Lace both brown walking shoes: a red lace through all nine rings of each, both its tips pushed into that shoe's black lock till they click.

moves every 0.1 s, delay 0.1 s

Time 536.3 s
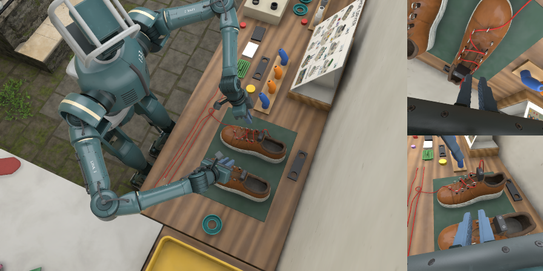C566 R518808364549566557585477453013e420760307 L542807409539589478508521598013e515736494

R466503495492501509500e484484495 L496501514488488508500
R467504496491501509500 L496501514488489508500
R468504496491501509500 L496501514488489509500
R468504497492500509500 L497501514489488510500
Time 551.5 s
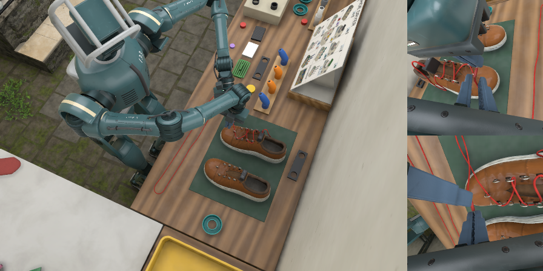C566 R521822408483598488590510458002e470750372 L524818417513559421419553526013e504758530

hold
L501501500501500499500
L501502496505501497500
L500504492508501496500
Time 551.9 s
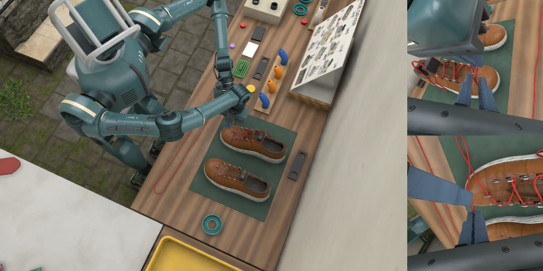C566 R521822408484598488590510458002e470750372 L524818417514562422420554528013e505758529

L501505491506501497500
L502507492
hold
hold
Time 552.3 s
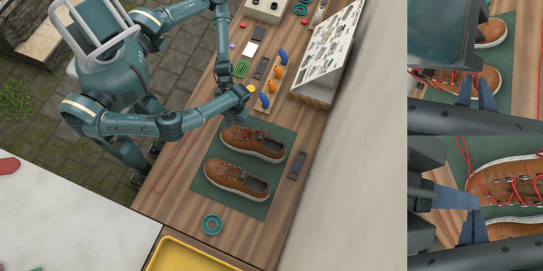C566 R521822408484598488590510458002e470750372 L524821413515565426422554532013e508759524

L500500499
L500500499500500500487
hold
hold
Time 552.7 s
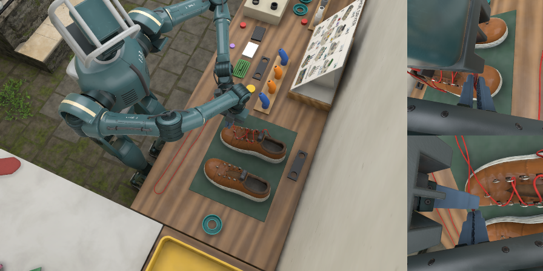C566 R521822408484598488590510459002e470750372 L524821413515565426422554532005e508759524

hold
hold
hold
hold
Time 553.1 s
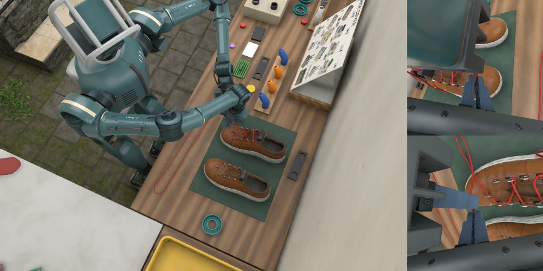C566 R521822408483598488590510459002e470750372 L524821413515565426422554532005e508759524

hold
hold
R500500500500500499510
R500500500500500499507
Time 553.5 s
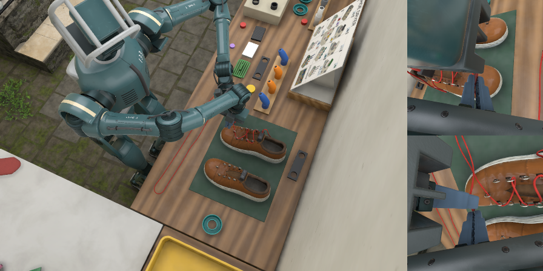C566 R521822408484598488591509459008e470750372 L524821413515565426422554532005e508759524

R500500500500500500500
hold
R500499500
R500493498
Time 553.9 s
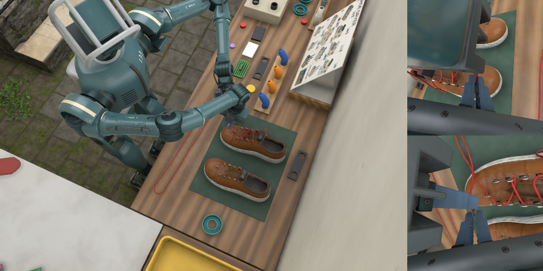C566 R521822408484598488590510459008e470750372 L524821413515565426422554532005e508759524

R501488496501500500500 L500501501500500501500
R506492497506501499500 L505503501500501505500
R511499499510502497500 L511506502499501509500
R515503501513503496500 L516507501499501510500
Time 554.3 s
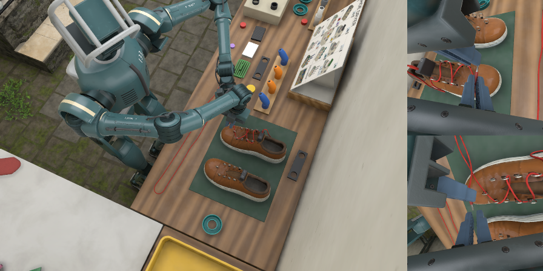C566 R524819407487599498590511458008e470749368 L527822414508566425418547532005e509756523

R517504502515503496500 L517507502499501511500
R518504503517503495500 L517508502499501513500
R519505502518503494500 L518509503499501515500
R520506502518504492500 L519510503499502515500
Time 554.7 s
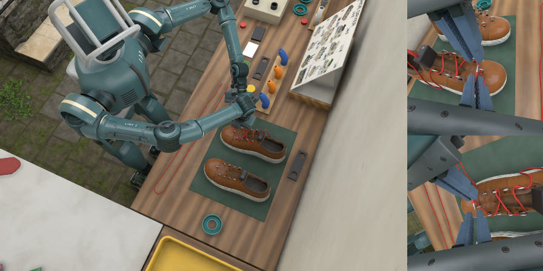C566 R531821408493598520589515457008e469755362 L534825415496565424411533533005e509763521

R518506501514503489500 L517509503499502513500
R510505500506501486500 L510507503499501507500
R502504500498498482500 L504505503
R499503500493496479500 L501503503
